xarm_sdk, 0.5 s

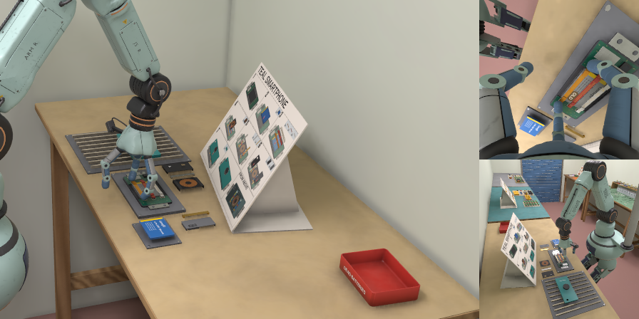R 320 118 35, -20 0 -98, 98 0 -20, 94, tips 0 -53 147, 50 27 147, -49 26 147. Base. Camera -189 -1517 907, 40 82 -42, 91 -41 7
arm.set_servo_cartesian([320.3, 117.5, 35.3, -168.6, -0.1, 90.0])
arm.set_gripper_position(565)
arm.move_thumb(0.0, -53.4, 146.9)
arm.move_index(50.5, 27.1, 146.9)
arm.move_middle(-48.6, 25.8, 146.9)
base.move(0.0, 0.0, 0.0)

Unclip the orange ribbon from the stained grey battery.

arm.set_servo_cartesian([322.2, 117.7, 37.1, -168.6, 0.0, 90.0])
arm.set_gripper_position(451)
arm.move_thumb(0.0, -49.3, 146.9)
arm.move_index(36.4, 21.0, 145.9)
arm.move_middle(-34.8, 20.0, 145.8)
